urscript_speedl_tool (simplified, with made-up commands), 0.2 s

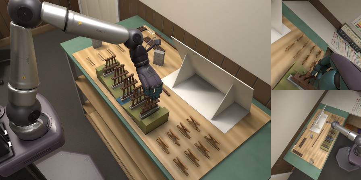R 65 680 591, -3 100 -2, 62 0 -78, 3, tips 15 40 124, 22 58 124, 4 57 122, -10 40 66, -21 39 60. Base. Camera 861, 0 74 67, 100 0 0

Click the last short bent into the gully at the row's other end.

speedl(in_tool([-0.003, -0.002, -0.001, 0.01, -0.01, -0.01]), a=5)
rq_move(255)
set_thumb([0.000, 0.000, 0.000])
set_index([0.000, 0.000, 0.000])
set_middle([0.000, 0.000, 0.000])
set_ring([0.000, 0.000, 0.000])
set_little([0.000, 0.000, 0.000])
set_base([0.000, 0.000, 0.00])
